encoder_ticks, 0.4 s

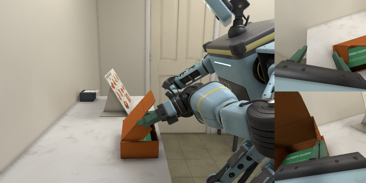R joints 80 30 -100 122 -32 -99 99, 491 -95 873, 99 -4 -16, -5 -100 -4, 2. L joints 94 56 -87 139 10 -81 58, 507 198 945, 87 -5 -49, -28 -87 -41, 85. Torso joints 408. Base. Camera 537 881 1223, -1 -97 -23, -100 1 -1
2955,2386,908,3438,1683,925,3172,2,3122,2681,1056,3628,2159,1131,2703,85,408,0,0,2048

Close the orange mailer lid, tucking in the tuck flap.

2955,2383,907,3434,1676,918,3170,0,3373,2525,1118,3485,2648,1036,2340,85,408,0,0,2048
